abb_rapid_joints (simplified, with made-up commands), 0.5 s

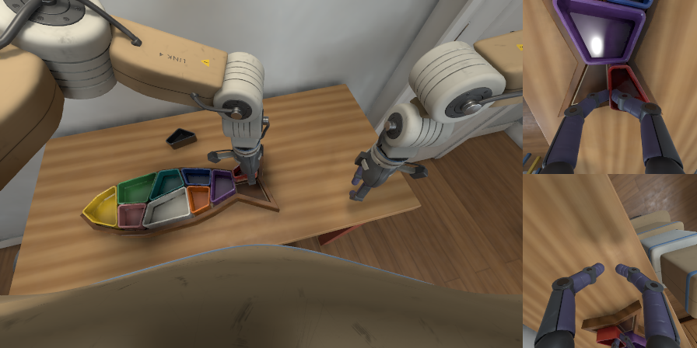R joints 100 33 -117 127 -67 -6 21, 292 -236 959, 0 0 -100, -94 35 0, 16, tips 0 -16 146, 0 16 147. L joints 92 -9 -115 85 -65 2 18, 345 32 922, 3 1 -100, 97 23 4, 0, tips 0 8 145, 0 -6 146. Torso joints 599. Base. Head 0 63. Camera 81 -2 1448, 45 0 -89, 0 -100 0
T_ROB_R: MoveAbsJ [100.4,33.0,-117.4,127.3,-67.4,-6.5,21.3], v10, fine, tool0;
T_ROB_R: g_MoveTo 15.9;
T_ROB_R: Set_thumb [0.0,-16.4,145.7];
T_ROB_R: Set_index [0.0,16.1,146.6];
T_ROB_L: MoveAbsJ [92.5,-8.5,-115.1,85.1,-65.4,2.0,17.5], v10, fine, tool0;
T_ROB_L: g_MoveTo 0.0;
T_ROB_L: Set_thumb [0.0,7.9,144.8];
T_ROB_L: Set_index [0.0,-5.6,145.9];
Set_torso [598.7];
Set_base [0.0,0.0,0.0];
Set_head [-0.1,62.9];

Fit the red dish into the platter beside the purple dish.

T_ROB_R: MoveAbsJ [100.4,33.1,-117.4,127.2,-67.4,-6.5,21.2], v10, fine, tool0;
T_ROB_R: g_MoveTo 16.0;
T_ROB_R: Set_thumb [0.0,-16.5,145.7];
T_ROB_R: Set_index [0.0,16.2,146.5];
T_ROB_L: MoveAbsJ [91.4,-8.8,-115.9,84.6,-64.8,0.9,17.4], v20, fine, tool0;
T_ROB_L: g_MoveTo 0.2;
T_ROB_L: Set_thumb [0.0,8.9,144.8];
T_ROB_L: Set_index [0.0,-6.7,145.9];
